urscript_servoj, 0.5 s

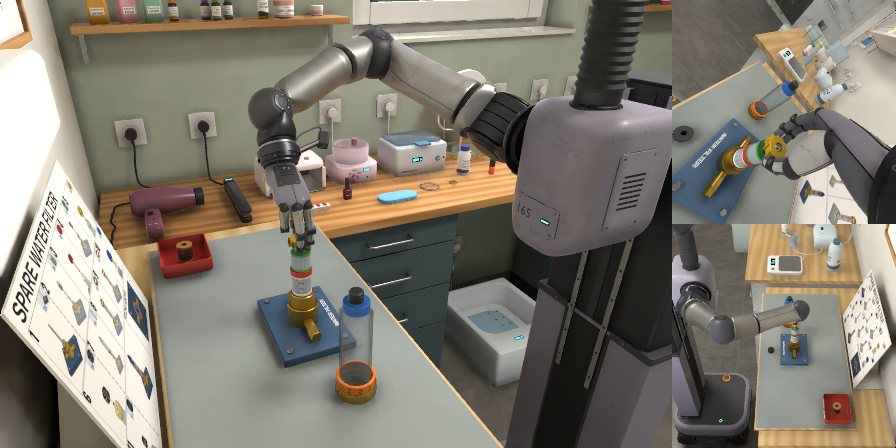R joints 132 53 46 101 -34 -57 -64, 465 -124 183, 0 0 -100, 7 100 0, 27, tips 14 18 104, 21 58 105, 6 58 105, -8 36 47. Torso joints 790. Base. Camera 652 501 533, -33 -83 -45, -93 37 -1
servoj([2.2968, 0.9189, 0.7991, 1.7591, -0.5949, -0.9868, -1.1117])
rq_move(169)
set_thumb([0.014, 0.018, 0.104])
set_index([0.021, 0.058, 0.105])
set_middle([0.006, 0.058, 0.105])
set_ring([-0.008, 0.036, 0.047])
set_torso([0.790])
set_base([0.000, 0.000, 0.0000])

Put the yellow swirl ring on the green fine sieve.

servoj([2.2813, 0.9131, 0.7910, 1.7620, -0.6026, -0.9699, -1.1163])
rq_move(216)
set_thumb([0.014, 0.037, 0.099])
set_index([0.019, 0.049, 0.103])
set_middle([0.005, 0.049, 0.102])
set_ring([-0.008, 0.035, 0.047])
